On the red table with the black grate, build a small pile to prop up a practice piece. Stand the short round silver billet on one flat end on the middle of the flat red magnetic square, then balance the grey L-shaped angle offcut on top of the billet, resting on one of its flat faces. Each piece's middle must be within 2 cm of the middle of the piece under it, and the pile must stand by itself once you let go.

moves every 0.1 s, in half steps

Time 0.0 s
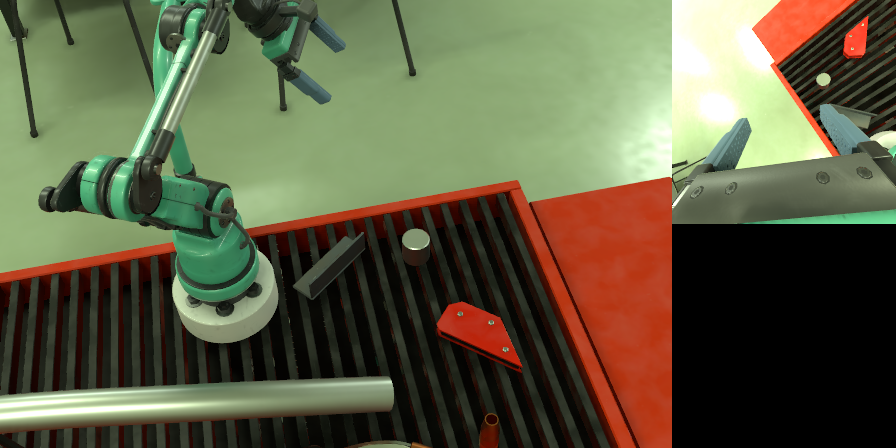C550 R485676465560580502476521405076

R500500500500500500494
R505510497500502500500
R513526492500504502500
R523546486499512506500
R530564481498526512500
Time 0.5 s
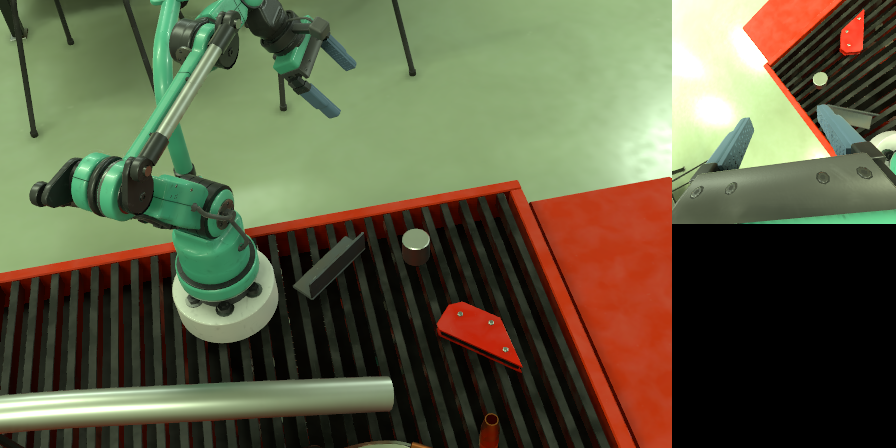C550 R489684462557582498469519407070

R534576475494540513500
R537584470491552515500
R537586470490556513500
R537586470486556510500
R536584467485556506500
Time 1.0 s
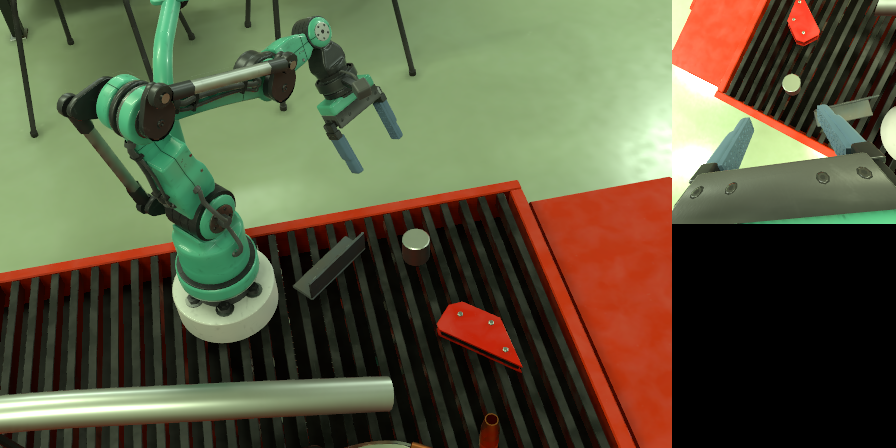C550 R499707454538586465426505433070

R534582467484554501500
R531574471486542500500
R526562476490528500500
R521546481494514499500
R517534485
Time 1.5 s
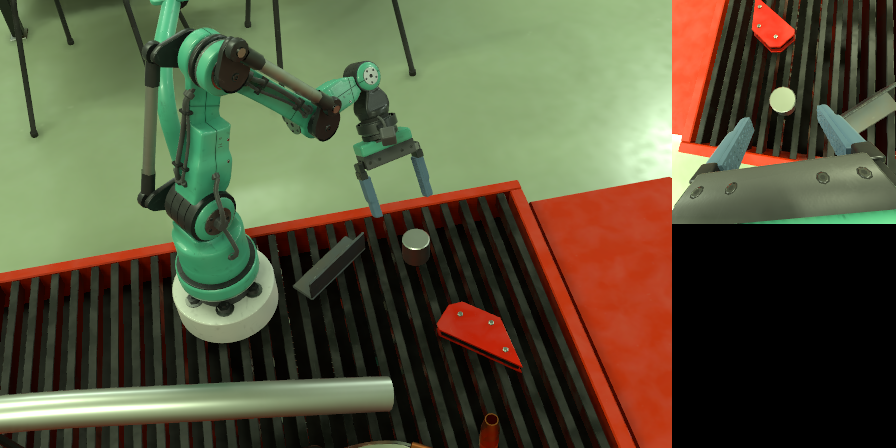C550 R506725447525581447410500457070

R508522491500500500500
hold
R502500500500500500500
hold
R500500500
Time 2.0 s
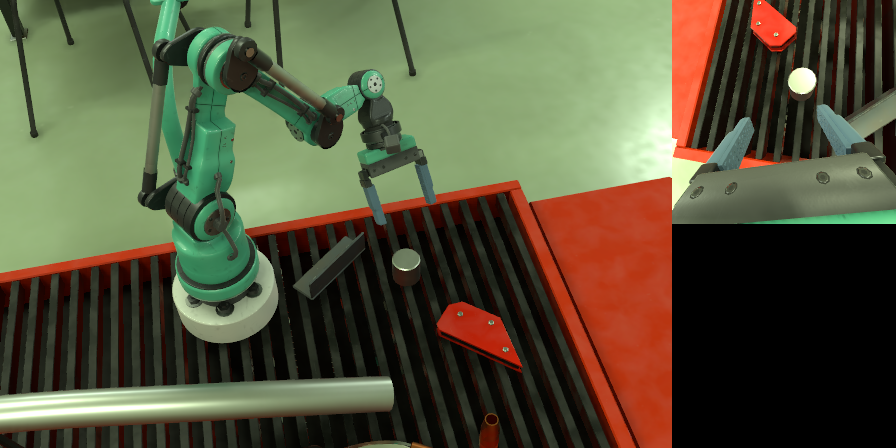C550 R507726446525581447410500457070

hold
hold
R498500489500510500500
R496500473502524500500
R493506456502544500500
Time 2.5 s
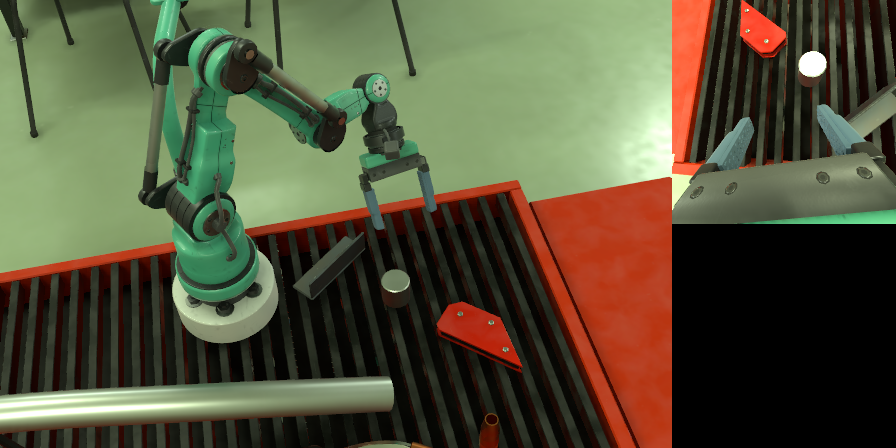C550 R507726443521581446406500465070

R489512445500564500500
R491524444498558500500
R494540448498532500500
R497546457498512500500
R499540467
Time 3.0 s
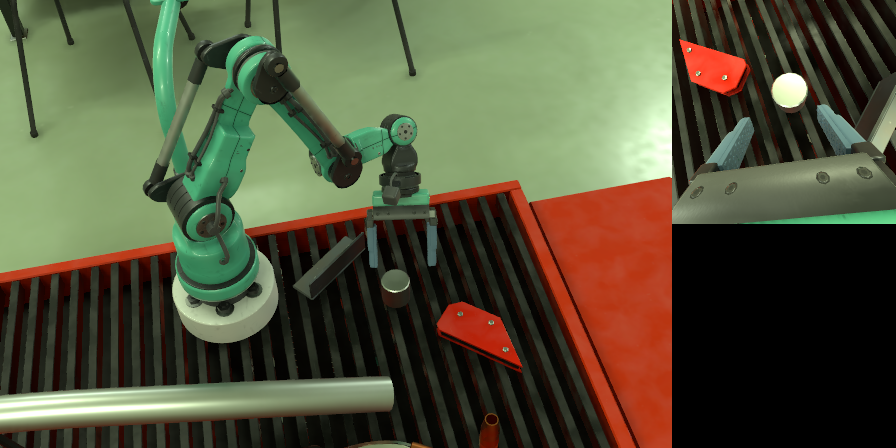C550 R505736428499581441400500503070

R500532476
R499526482500500500460
R500516488500500500460
R501506496500500500460
R500500500
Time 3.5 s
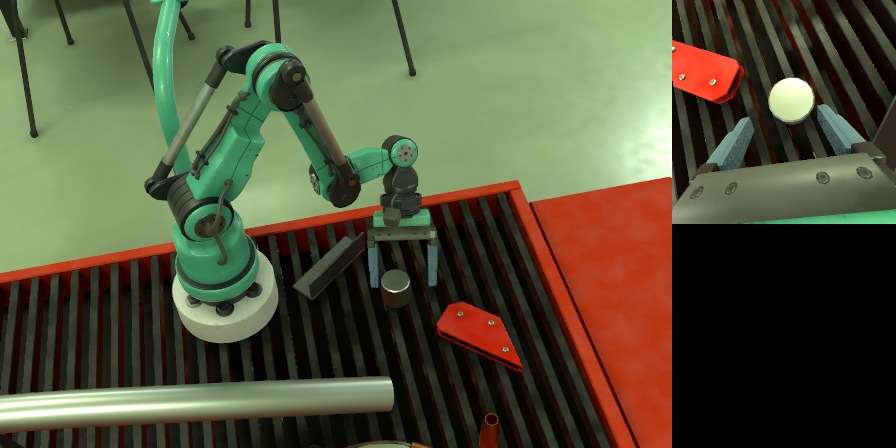C550 R505741425498581441400500503060

hold
R500500500500500500460
R500500500500500500467
hold
hold
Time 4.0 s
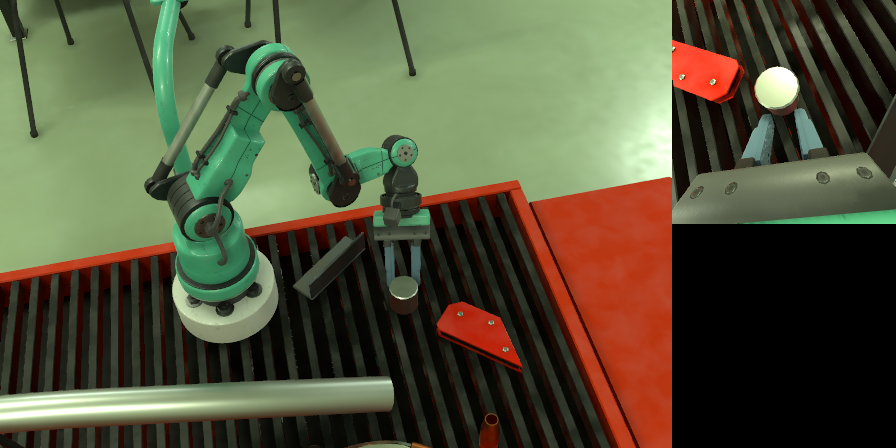C550 R505741425499581441400500503011

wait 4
R500500500500500500540
R500500500500500500540
R500500500500500500540
R500500500500500500540
R500500500500500500540
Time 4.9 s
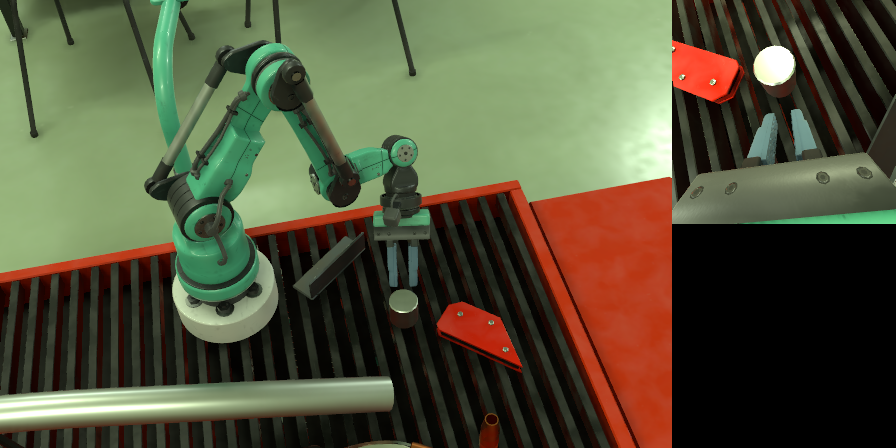C550 R505741425499581441400500503016

R500500500500500500540
R500500500500500500524
hold
R500498498
R498490486500510500500
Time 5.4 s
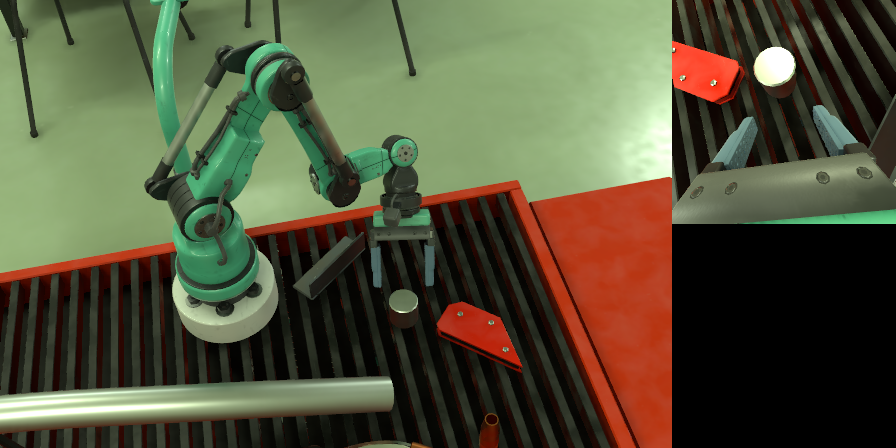C550 R505740425498581441400500503062

R497482471500520500500
R497484459500528500500
R496492453500532500500
R495502455500522500500
R496512463500508500500
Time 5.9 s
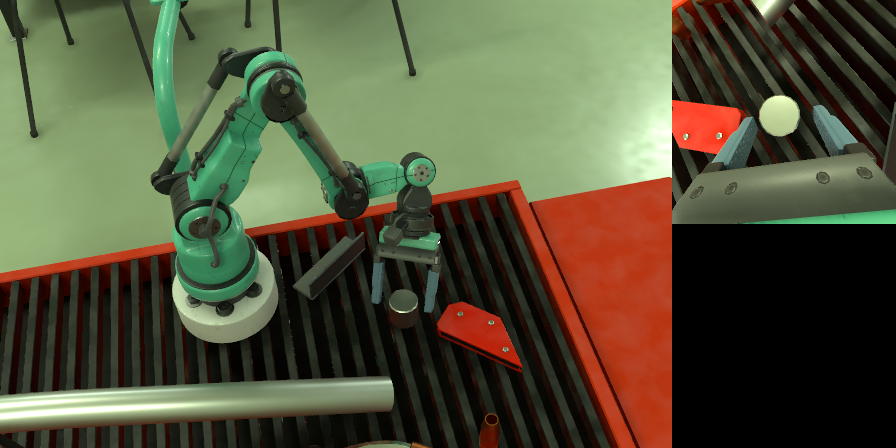C550 R504738413485581443404500526062

R498516475
R498514486
R497508491
hold
hold
R502500500500500500493
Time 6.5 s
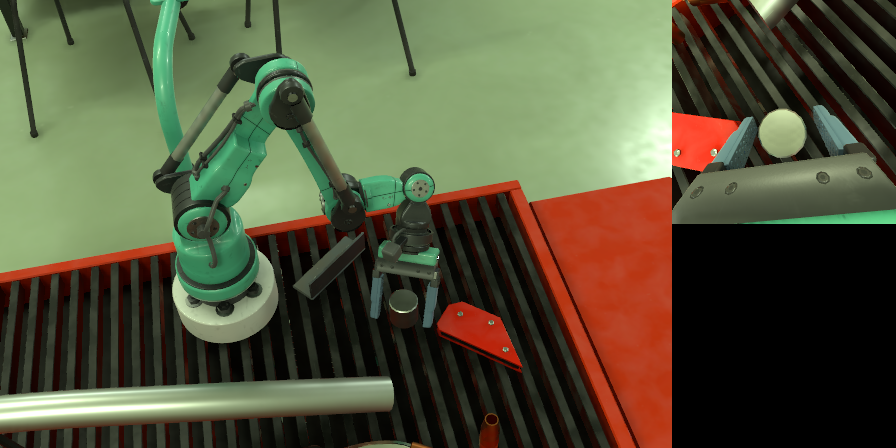C550 R503741410485581443404500526062

hold
hold
hold
R500500500500500500493
hold
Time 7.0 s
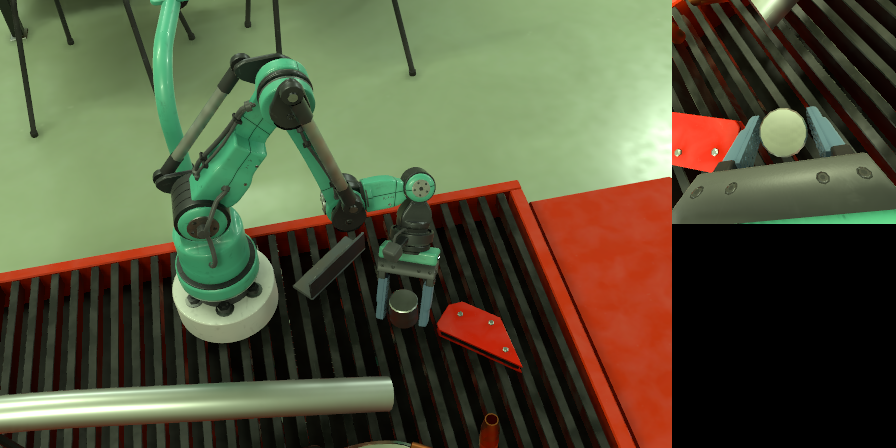C550 R503741410485581443404500526048

R500500500500500500493
hold
R500500500500500500493
hold
hold
hold
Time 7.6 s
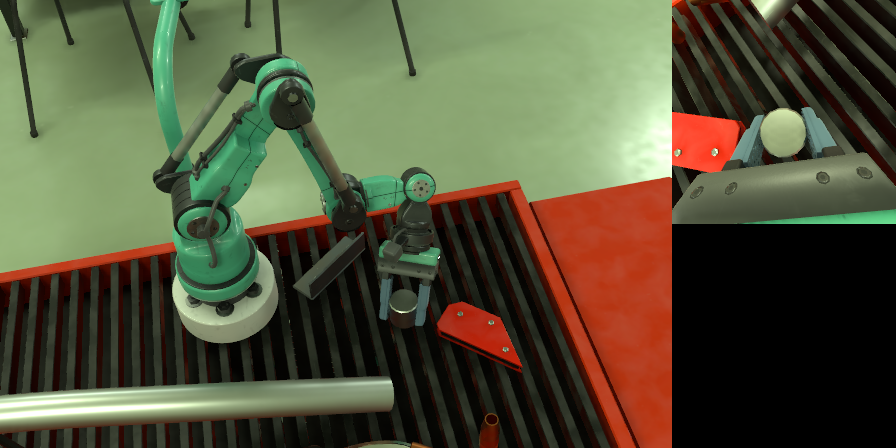C550 R503741410485581443404500526038

R500486500500500500493
R500470500500498500504
R504456499500490500500
R511448496500478500500
R519450493500462500500
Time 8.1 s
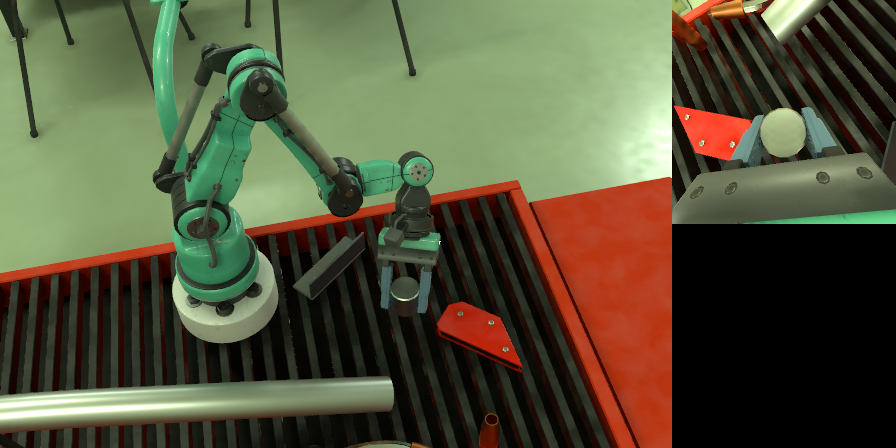C550 R504733410488581443402500521038

R530458489500450500500
R541470484498442500500
R547480483498442500500
R550490482500442500500
R552500482500442500500
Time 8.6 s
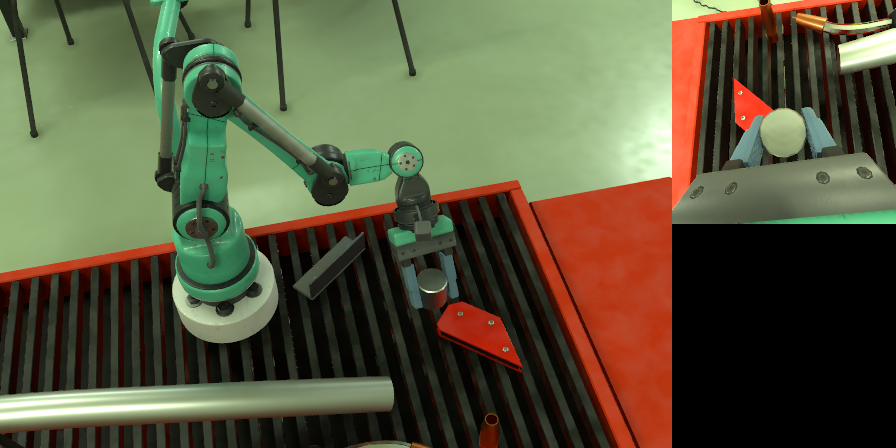C550 R514725406516581444404500472038

R549508484500444500500
R547514487500448500500
R543518487500456500500
R536522488500466500500
R526526490500482500500
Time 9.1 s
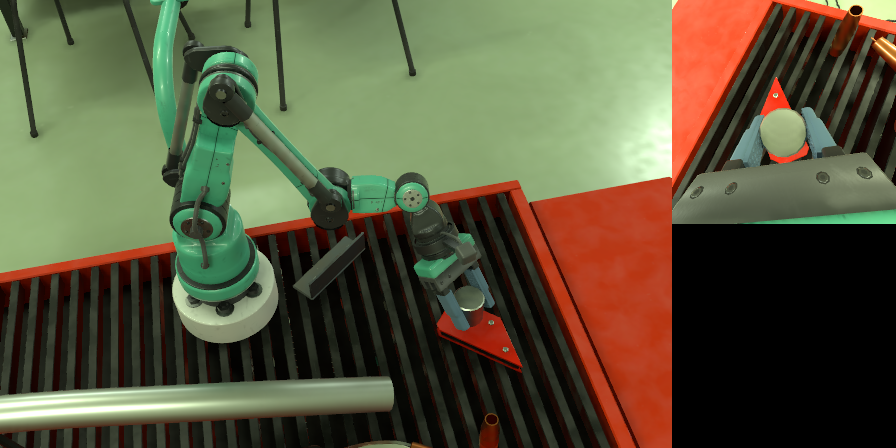C550 R528729401541581458429500429038

R519524493
R511514496500498500500
hold
hold
hold
R500506500
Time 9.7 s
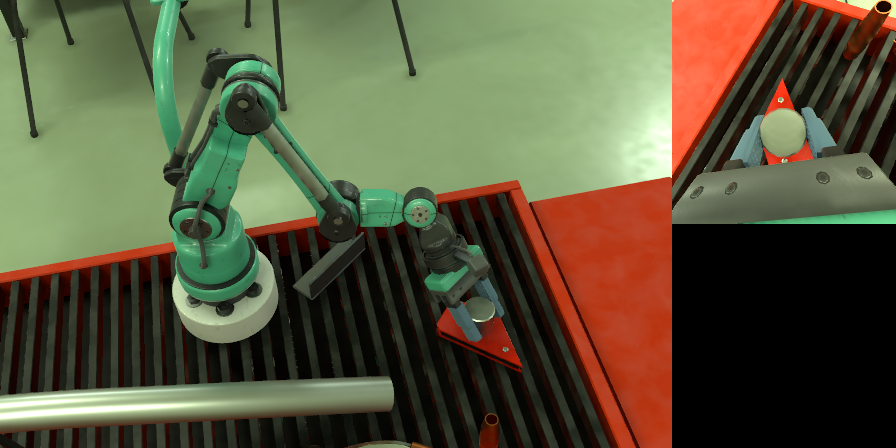C550 R531732400543581460432500427038

R500514500
R500514500
R500512500
R500510500
R500510500
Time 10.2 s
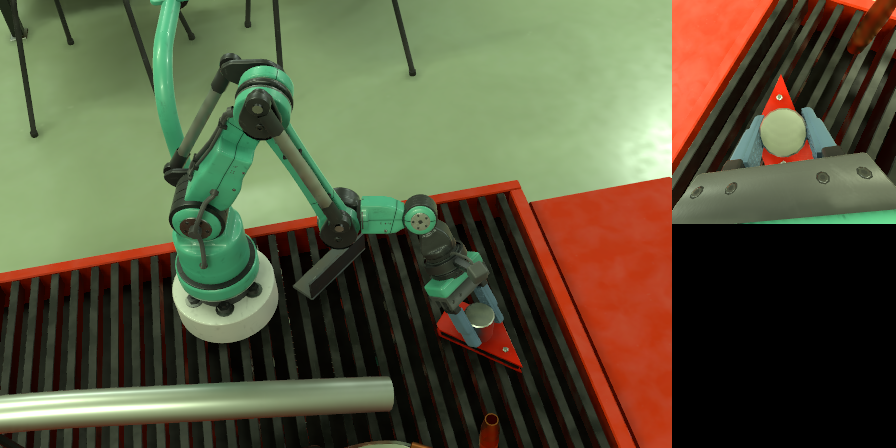C550 R531735400543581460431500427038

R500508500
R500504500
R500502500
hold
hold
R500500500
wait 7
R500500500500500500524
hold
hold
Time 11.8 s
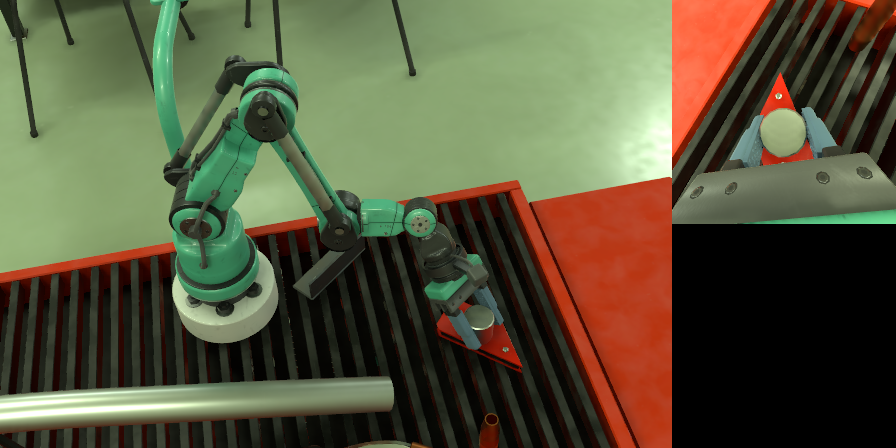C550 R531737400543581460431500427048

hold
R498498502
R493486507
R486472514
R478456521
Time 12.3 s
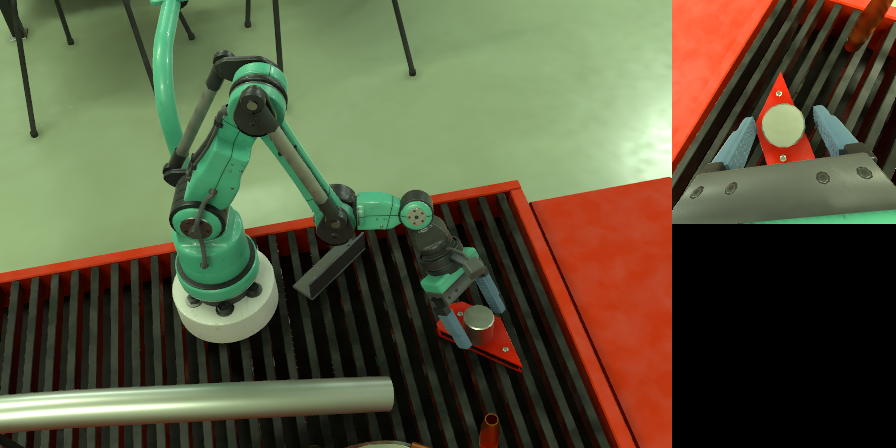C550 R529734401543581460431500427062

R476444522
R479444519
R484456514
R490476509
hold
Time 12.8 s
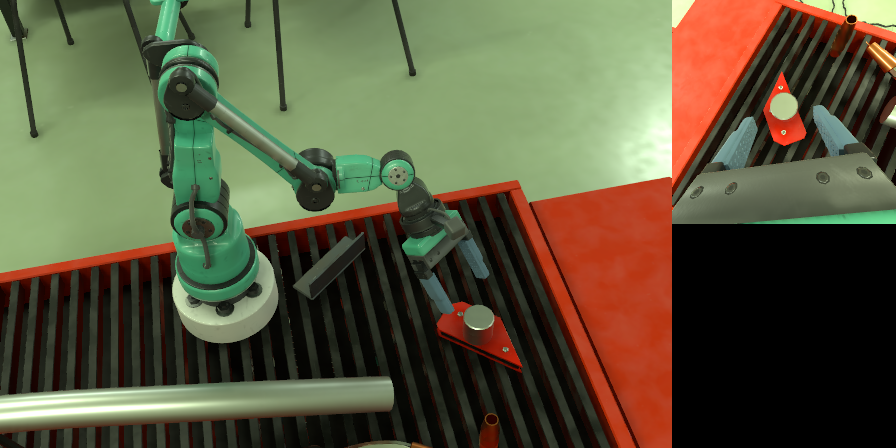C550 R524721406543581460431500427062

hold
R488498514504506501472
R471498530508516501500
R457498541518538503500
R450496546528560505500
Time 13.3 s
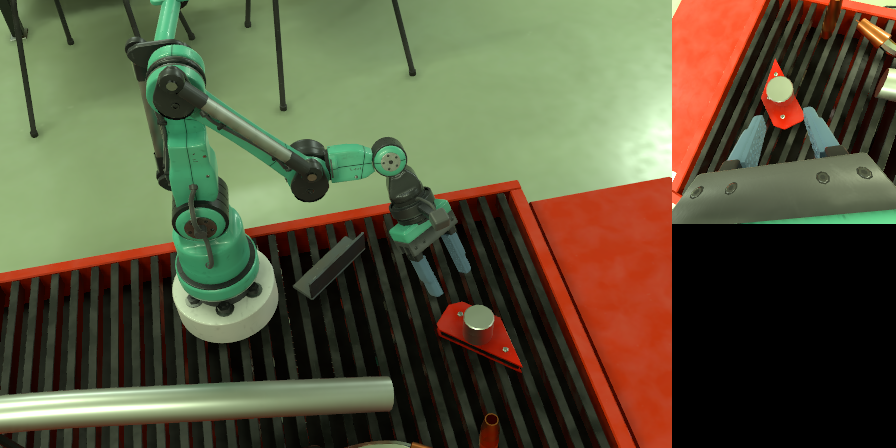C550 R518721412536584460421504438034

R445496552530576505500
R443496553525584506500
R443498551519586507500
R441498551513588508500
R441500551507588509500
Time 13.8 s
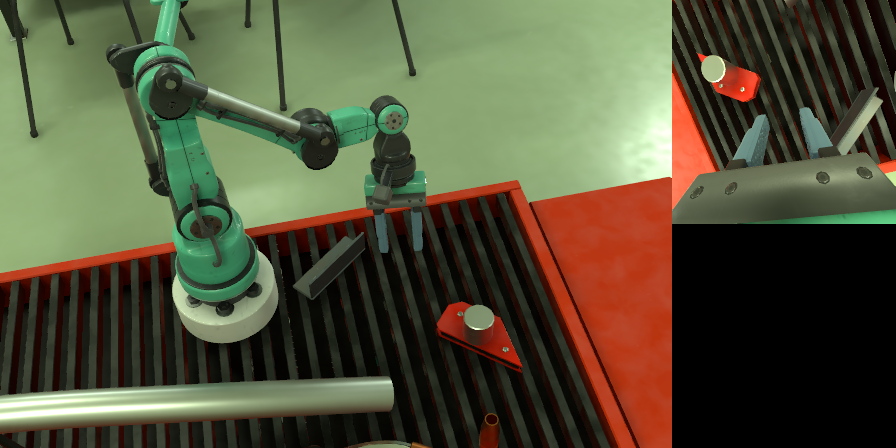C550 R504720425505593464400506504034

R443502549500584510500
R446504546496572510500
R451508539494554509500
R459512530497532506500
R470514519500514502500
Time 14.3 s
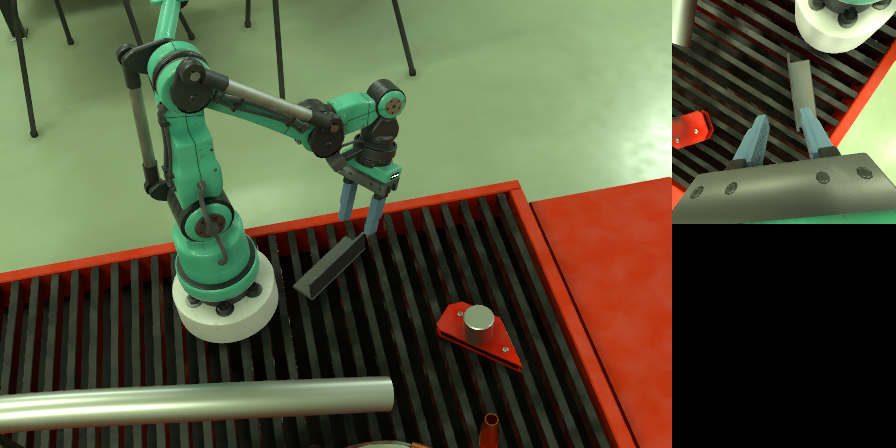C550 R489721437475592469423500563034

R484510510
hold
hold
hold
R495516495
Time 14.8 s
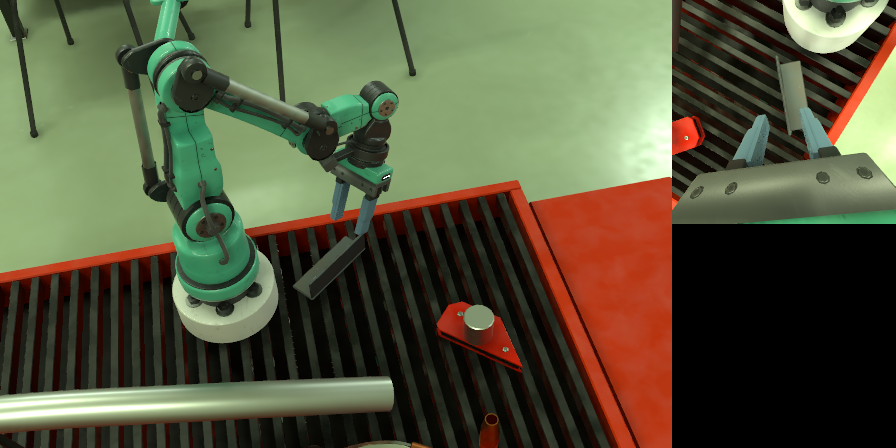C550 R486723439473592470425500566034

R490532488
R488542486
R486548484
R486544484
R488536488
